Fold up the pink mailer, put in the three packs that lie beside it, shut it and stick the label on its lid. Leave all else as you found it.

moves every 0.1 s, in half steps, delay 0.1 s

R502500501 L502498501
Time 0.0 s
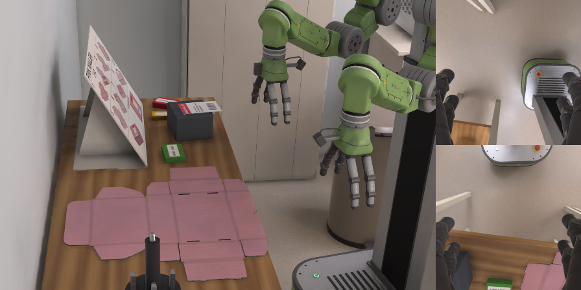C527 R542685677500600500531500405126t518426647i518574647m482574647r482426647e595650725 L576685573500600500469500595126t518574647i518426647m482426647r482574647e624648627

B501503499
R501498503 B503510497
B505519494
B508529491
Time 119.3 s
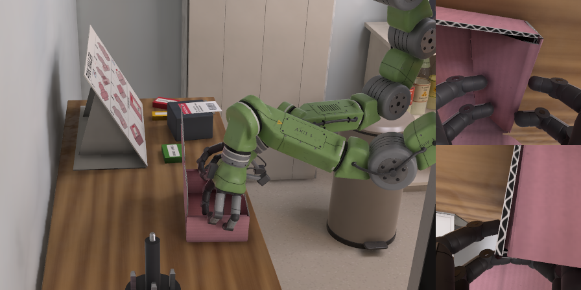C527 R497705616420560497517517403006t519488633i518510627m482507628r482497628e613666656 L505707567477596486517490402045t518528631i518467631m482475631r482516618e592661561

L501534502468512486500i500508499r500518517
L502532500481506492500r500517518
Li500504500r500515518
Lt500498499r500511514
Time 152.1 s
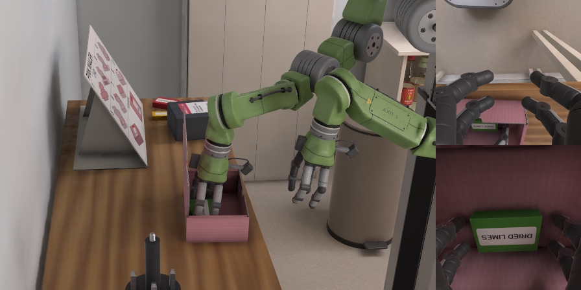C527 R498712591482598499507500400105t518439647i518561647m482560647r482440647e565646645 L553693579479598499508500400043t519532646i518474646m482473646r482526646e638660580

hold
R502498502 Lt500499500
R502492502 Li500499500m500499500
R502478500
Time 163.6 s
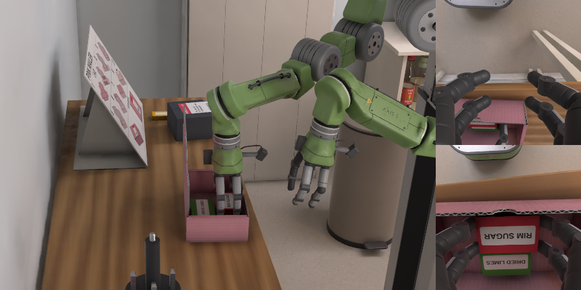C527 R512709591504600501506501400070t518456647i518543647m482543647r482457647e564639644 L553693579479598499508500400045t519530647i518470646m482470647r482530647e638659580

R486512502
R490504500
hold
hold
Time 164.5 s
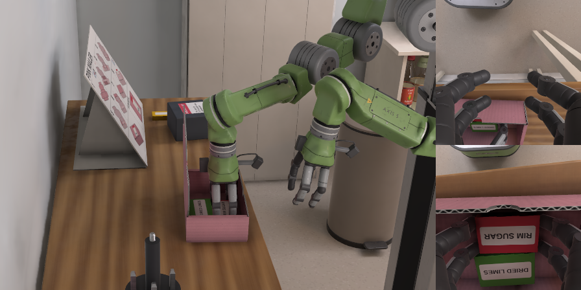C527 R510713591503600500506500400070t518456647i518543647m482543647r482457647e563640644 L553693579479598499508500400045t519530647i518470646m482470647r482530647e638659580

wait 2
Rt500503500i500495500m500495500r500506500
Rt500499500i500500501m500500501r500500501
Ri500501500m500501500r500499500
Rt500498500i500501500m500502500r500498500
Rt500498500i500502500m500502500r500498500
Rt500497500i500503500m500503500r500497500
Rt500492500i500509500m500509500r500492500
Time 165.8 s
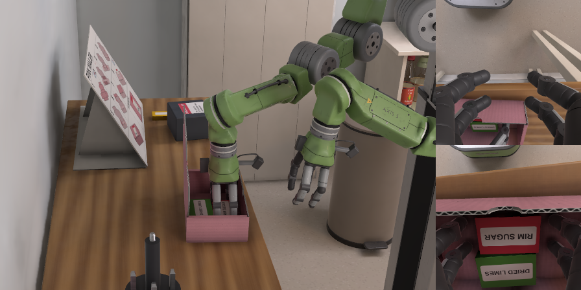C527 R510713591503600500506500400103t518440647i518559647m482563646r482441647e563640644 L553693579479598499508500400045t519530647i518470646m482470647r482530647e638659580

Ri500502500m500498501r500498500
Rm500497501
hold
hold
R502496502
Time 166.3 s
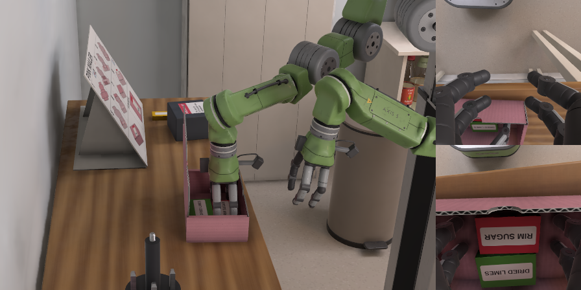C527 R510713591503600500506500400109t518438647i518562647m482563647r482438647e563640644 L553693579479598499508500400045t519530647i518470646m482470647r482530647e638659580

R502486502
R502470502
R502448500
R502428500
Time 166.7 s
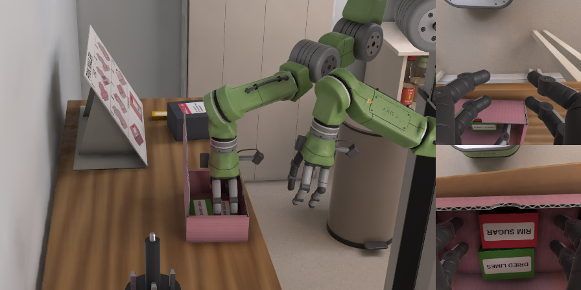C527 R510709591503600500506500400109t518438647i518562647m482563647r482438647e563639644 L553693579479598499508500400045t519530647i518470646m482470647r482530647e638659580

R498422526506498503500
R492430572515492507500
R489438610521488510500
R486438627524486512500
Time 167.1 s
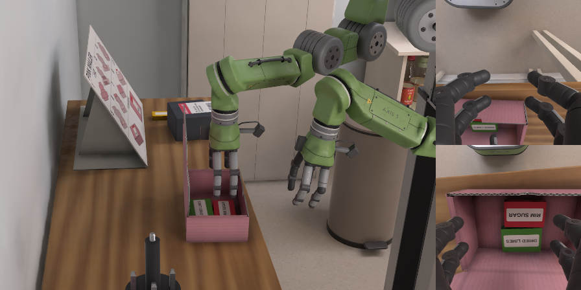C527 R508693601499600507510507401109t518438647i518562647m482563647r482438647e565634647 L553693578479598499508500400045t519530647i518470646m482470647r482530647e638659580

R485440633524488512500e530500550
R482446637523490510500e526516549 Le500500500
R476460640515492505500
R469478643506496499500
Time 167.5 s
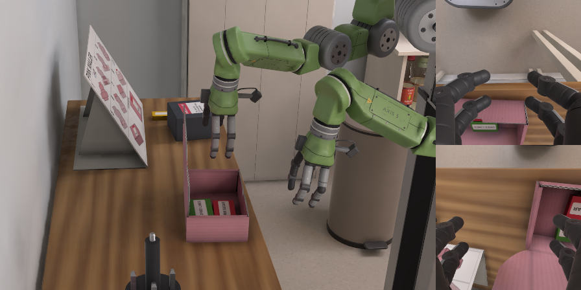C527 R504682629490597521517522404109t518438647i518562647m482563647r482438647e572635658 L553693579479598499508500400045t519530647i518470646m482470647r482530647e638659580

R463494646497500493500
R460506647490504490500
R458510647486506489500
R459512645486506489500
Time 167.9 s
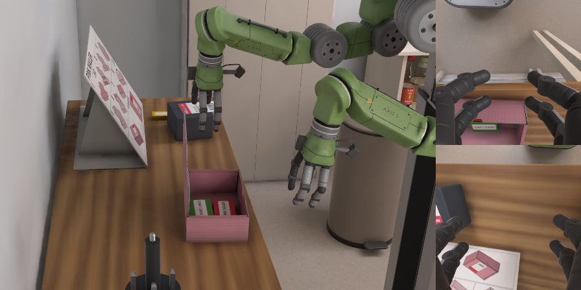C527 R496681660495599516518516403109t518438647i518562647m482563647r482438647e572637669 L553693579479598499508500400045t519530647i518470646m482470647r482530647e638659580

R459512645486504489500
R459512645486504489500
R459512645486506489500
R459512645488506490500
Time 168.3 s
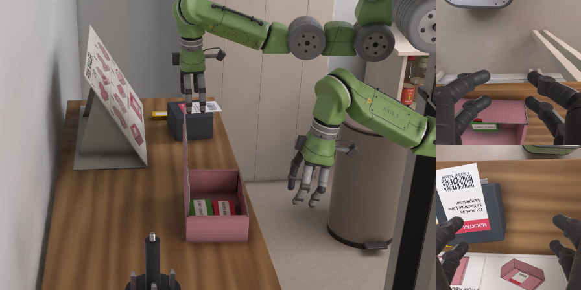C527 R488683690505600504515503401109t518438647i518562647m482563647r482438647e562635680 L553693579479598499508500400045t519530647i518470646m482470647r482530647e638659580

R459512645487504492500
R459512645485504491500
R462520639
R463536632501498506500
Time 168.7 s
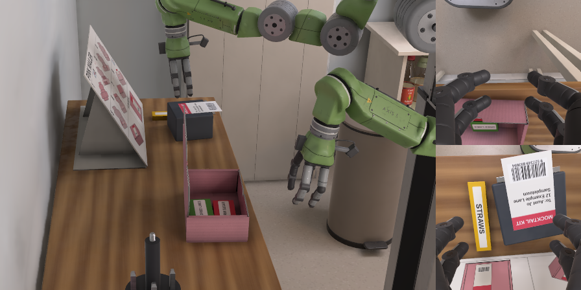C527 R479687720513599492512490401109t518438647i518562647m482563647r482438647e545629696 L553693579479598499508500400045t519530647i518470646m482470647r482530647e638659580

R471550609507494516500
R483554574514492523500
R491542541517492521500
R498520514
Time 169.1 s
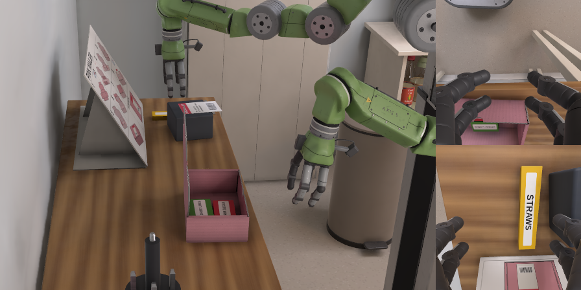C527 R473697741503600497516497401109t518438647i518562647m482563647r482438647e540632708 L553693579479598498508500400045t519530647i518470646m482470647r482530647e638659580

hold
hold
hold
hold
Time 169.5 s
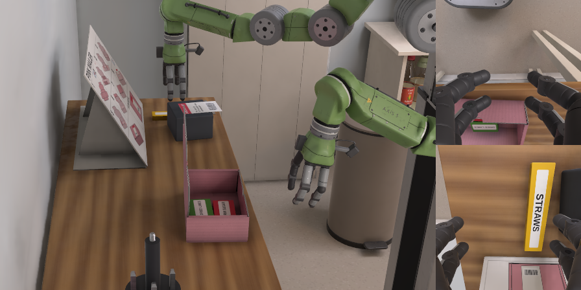C527 R473699742500600500518500402109t518438647i518562647m482563647r482438647e542636707 L553693579479598498508500400045t519530647i518470646m482470647r482530647e638659580

hold
R501496496
hold
hold
hold
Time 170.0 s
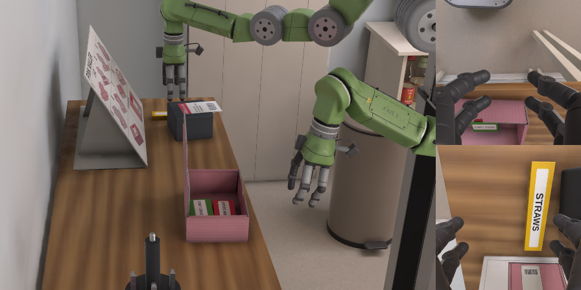C527 R472699742500600500518500402109t518438647i518562647m482563647r482438647e542636707 L553693579479598498508500400045t519530647i518470646m482470647r482530647e638659580

R504516489
R506536479
R506546475
R504544478
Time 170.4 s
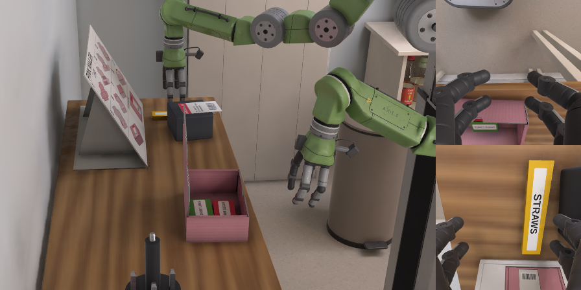C527 R473702739500600500518500402109t518438647i518562647m482563647r482438647e542638706 L553693579479598498508500400045t519530647i518470646m482470647r482530647e638659580

R504536487
R503528492
R503524496
R503522496
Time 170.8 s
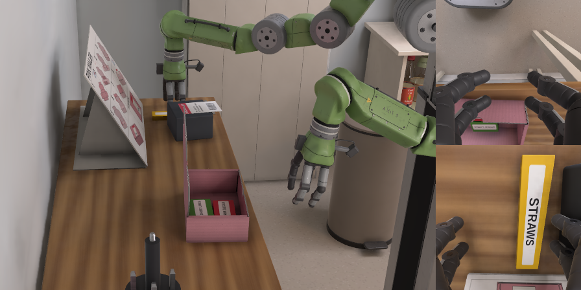C527 R473711737500600500518500402107t518438647i518561647m482563647r482438647e543641704 L553693579479598498508500400045t519530647i518470646m482470647r482530647e638659580

R503514496i500502499
hold
Ri500503499
Ri500504499
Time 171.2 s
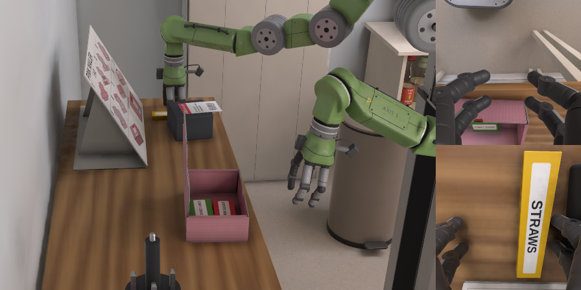C527 R473714737500600500518500402106t518438647i518560647m482563647r482438647e543642705 L553693579479598498508500400045t519530647i518470646m482470647r482530647e638659580

hold
Ri500505499
R502500498t500503500i500500499m500497500r500503500
R502500500t500508500i500493500m500492500r500508500
R501498504t500512500i500489500m500488500r500512500
R501496506i500488500m500488500r500512500
R501496506t500507500i500488500m500488500r500512500
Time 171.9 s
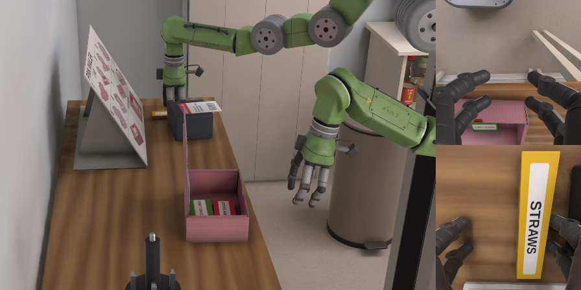C527 R473714737500600500518500402090t518447647i518553647m482554647r482447647e542642705 L553693579479598498508500400045t519530647i518470646m482470647r482530647e638659580

Rt500504500i500488500m500488500r500512500
R502498502t500504500i500488500m500488500r500512500
Rt500506500i500488500m500488500r500512500
Rt500508500i500488500m500488500r500512500
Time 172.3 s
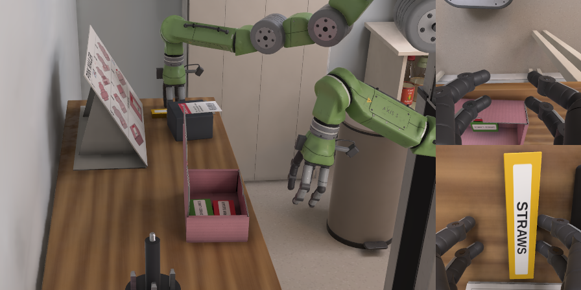C527 R473714738500600500518500402071t518453647i518540647m482541647r482460647e542641705 L553693579479598498508500400045t519530647i518470646m482470647r482530647e638659580

Rt500509500i500488500m500488500r500512500
Rt500510500i500488500m500488500r500512500
Rt500512500i500488500m500488500r500511500
Rt500512500i500495500m500495500r500505500
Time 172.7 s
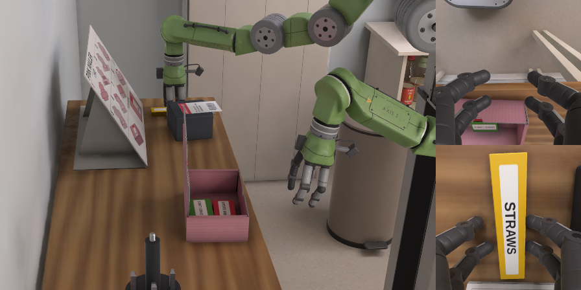C527 R473714738500600500518500402047t518464647i518527647m482527647r482474647e542641705 L553693579479598498508500400045t519530647i518470646m482470647r482530647e638659580

Rt500513500i500495500m500495500r500505500
Rt500501499i500497499m500496499r500504499
Rt500501498i500491497m500491497r500509497
Rt500502498i500488496m500488496r500512496
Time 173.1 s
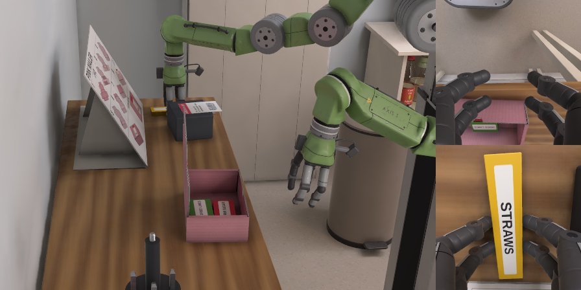C527 R473714738500600500518500402033t518474647i518523647m482524647r482476647e542641705 L553693579479598498508500400045t519530647i518470646m482470647r482530647e638659580

hold
Ri500492498
hold
Rm500491498
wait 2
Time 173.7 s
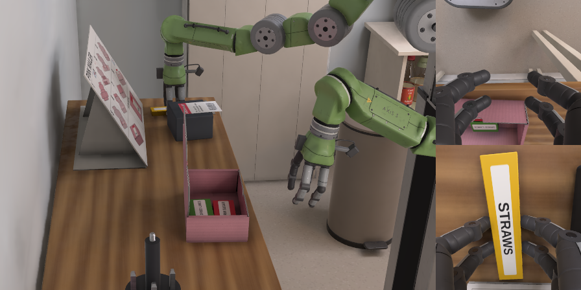C527 R473714738500600500518500402031t518473646i518521646m482523646r482476647e542641705 L553693579479598498508500400045t519530647i518470646m482470647r482530647e638659580

hold
Rm500490497
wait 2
R502486500
R502470500
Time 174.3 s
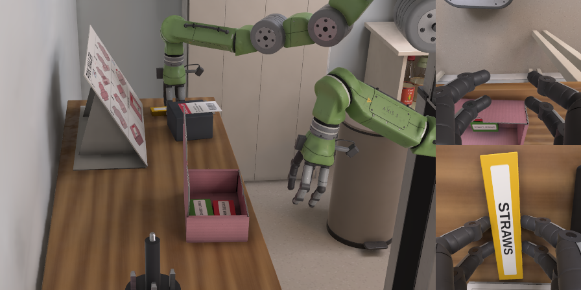C527 R473714738500600500518500402031t518474646i518521646m482523646r482476647e542641705 L553693579479598498508500400045t519530647i518470646m482470647r482530647e638659580

R504446503
R507426497500496500500
R517420462496484501500
R528420420491472505500
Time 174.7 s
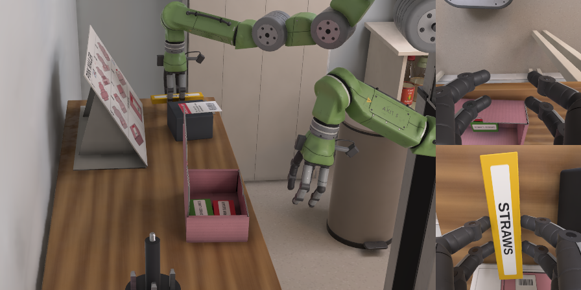C527 R474702738499600500520500402031t518474646i518521646m482523646r482476647e543639705 L553693579479598498508500400045t519530647i518470646m482470647r482530647e638659580

R535422390491462505500
R539422381491458505500
R541438371493460505500
R544460365497462506500
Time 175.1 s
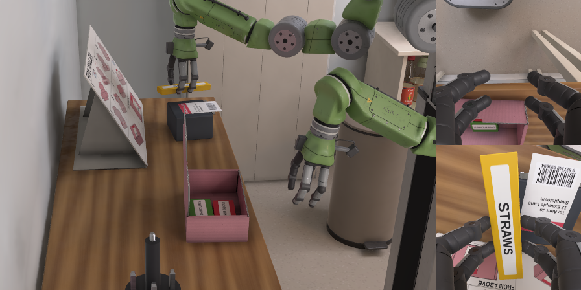C527 R481685715495600494546497411031t518474646i518521646m482523646r482476647e553639695 L553693579479598498508500400045t519530647i518470646m482470647r482530647e638659580

R546486362503466507500
R549502358507470507500
R551514357509472506500
R551516357511474508500
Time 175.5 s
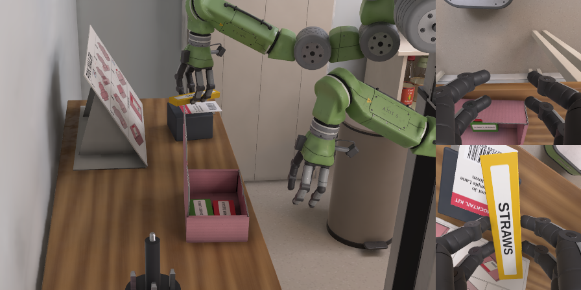C527 R490683686490600497565504424031t518474646i518521646m482523646r482476647e567643683 L553693579479598498508500400045t519530647i518470646m482470647r482530647e638659580

R551518357511474508500
R551518357511474508500
R551518359511472508500
R549518360511472508500
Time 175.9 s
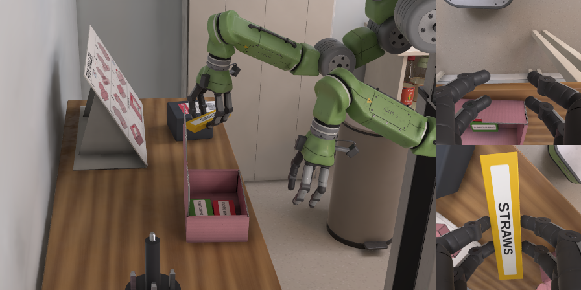C527 R500687656484599504577515439031t518474646i518521646m482523646r482476647e580648674 L553693579479598498508500400045t519530647i518470646m482470647r482530647e638659580

R545518358509472506500
R539518357508470503500
R523516356503462494500
R505514355500456486500
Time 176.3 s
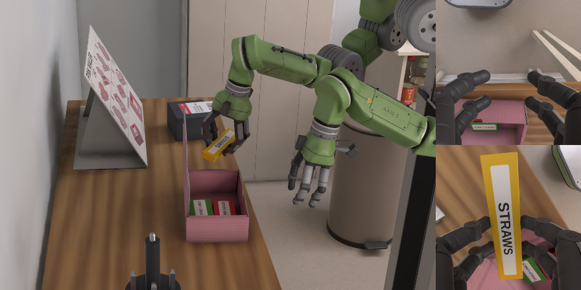C527 R509690626479597508588522458031t518474646i518521646m482523646r482476647e582650667 L553693579479598498508500400045t519530647i518470646m482470647r482530647e638659580

R486510356496452477500
R477506362495452473500
R477502388494458477500
R483502420495470483500
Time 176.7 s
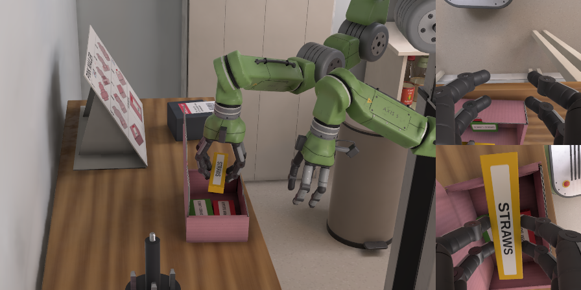C527 R506693596494600502599506490031t518474646i518521646m482523646r482476647e568643649 L553693579479598498508500400045t519530647i518470646m482470647r482530647e638659580

R491500458495484491500
hold
R502498502498498502500
R502498502
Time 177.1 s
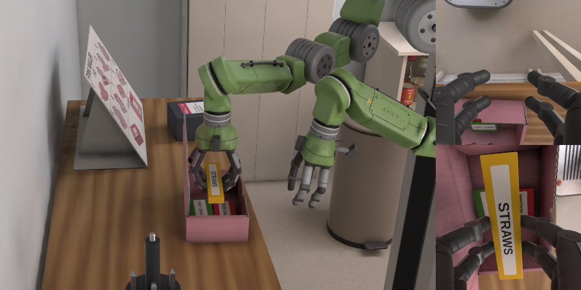C527 R505693588500600501600500501031t518474646i518521646m482523646r482476647e560638641 L553693579479598499508500400045t519530647i518470646m482470647r482530647e638659580

R500502500
R500524498
R502546498
R504554501
